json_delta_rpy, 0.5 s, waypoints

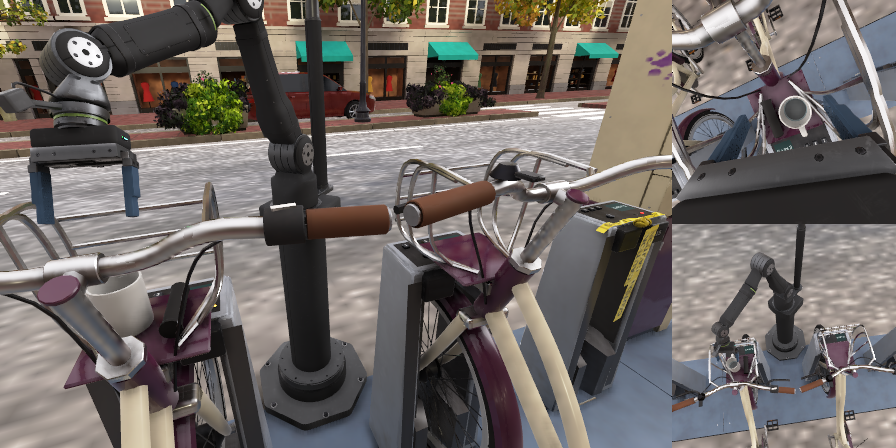R 640 60 268, 35 25 -90, 58 -81 0, 105. Camera 871 581 431, -82 -41 -40, -44 90 -3

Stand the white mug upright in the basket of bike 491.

{"arm": {"position": {"x": 0.3, "y": -10.5, "z": -163.2}, "rotation": {"roll": -0.3, "pitch": 0.1, "yaw": -1.2}}}
